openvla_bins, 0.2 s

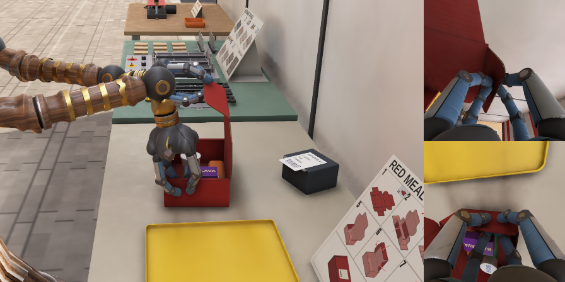R -75 117 1311, 18 89 41, -71 -16 68, 14, tips 0 -24 178, 23 -2 177, 0 10 179, -11 -1 179. L -12 -154 1385, 97 9 -24, 21 -81 55, 14, tips 0 19 173, 15 -3 171, 5 -15 171, -15 1 172. Base. Camera 705, 3 -91 -41

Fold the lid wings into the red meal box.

128 128 128 128 128 128 0 128 119 133 141 128 135 128 140 137 112 127 138 131 126 126 128 121 147 49 128 140 133 145 128 136 128 111 136 111 128 136 128 128 128
